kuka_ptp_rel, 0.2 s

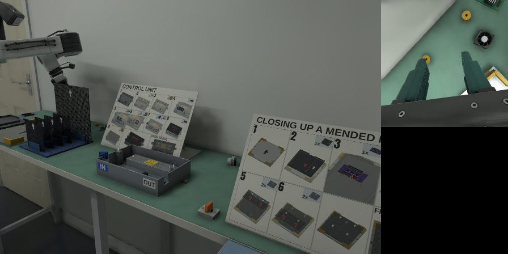R joints -1 97 -97 101 -109 89 109, 711 351 169, 44 -2 -90, -10 -100 -2, 51. Torso joints 445. Base. Camera 579 -1300 452, 45 85 -29, 89 -46 1

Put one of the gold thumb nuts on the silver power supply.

PTP_REL {A1 -6.16, A2 -3.09, A3 -2.75, A4 -6.06, A5 -2.78, A6 -1.19, A7 -0.79}
